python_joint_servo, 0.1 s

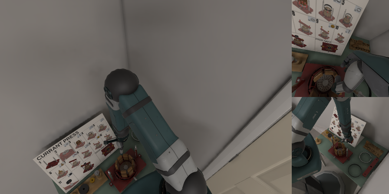R joints -19 49 125 -2 29, 402 148 158, -47 14 -87, 87 -11 -49, 19, tips 16 22 106, 17 70 107, 6 43 74. Torso joints 842. Base. Camera 15 143 1014, 64 -26 -72, -38 -93 0
arm.servo_j([-0.329, 0.849, 2.178, -0.041, 0.501])
arm.gripper.move(0.019)
arm.move_thumb(0.016, 0.022, 0.106)
arm.move_index(0.017, 0.070, 0.107)
arm.move_middle(0.006, 0.043, 0.074)
torso.move(0.842)
base.move(0.000, 0.000, 0.000)

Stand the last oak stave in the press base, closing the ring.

arm.servo_j([-0.265, 0.908, 2.016, 0.048, 0.330])
arm.gripper.move(0.018)
arm.move_thumb(0.016, 0.023, 0.106)
arm.move_index(0.017, 0.070, 0.108)
arm.move_middle(0.006, 0.043, 0.075)
